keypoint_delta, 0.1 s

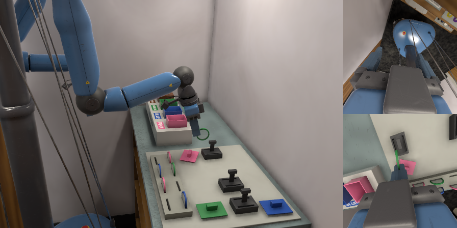R 105 507 1009, 25 97 2, 9 0 -100, 3. L -387 552 1315, 0 100 0, 44 0 -90, 94. Base. Camera 617, 1 40 92, 100 -2 0

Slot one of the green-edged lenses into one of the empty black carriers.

R520525502499499503502499513 L500500500 B500500500
